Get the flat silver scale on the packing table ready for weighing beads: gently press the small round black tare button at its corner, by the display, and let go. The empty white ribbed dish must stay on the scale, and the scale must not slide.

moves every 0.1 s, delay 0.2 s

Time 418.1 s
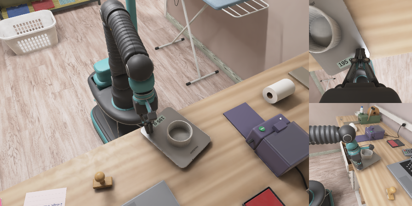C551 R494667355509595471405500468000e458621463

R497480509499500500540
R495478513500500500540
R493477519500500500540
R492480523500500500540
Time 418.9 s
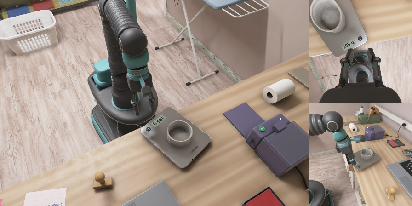C551 R490652368510595470405500468041e455620473

R498498506500500500533
hold
hold
hold
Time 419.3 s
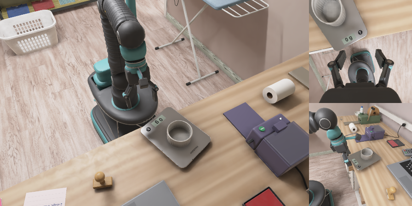C551 R488650372510595470405500468080e453620478

hold
hold
hold
hold
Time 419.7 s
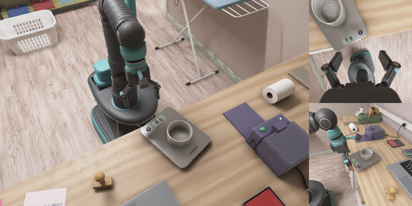C551 R488651372510595470405500468095e453620478

hold
hold
hold
hold
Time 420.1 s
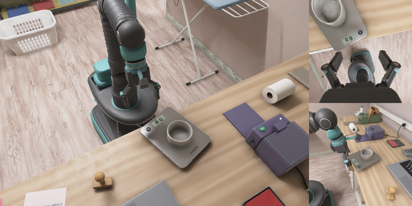C551 R488651372510595470405500468095e453620478

hold
hold
hold
hold
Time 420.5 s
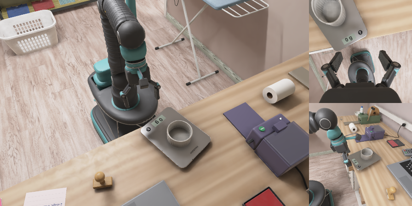C551 R488651372510595470405500468095e453620478

done
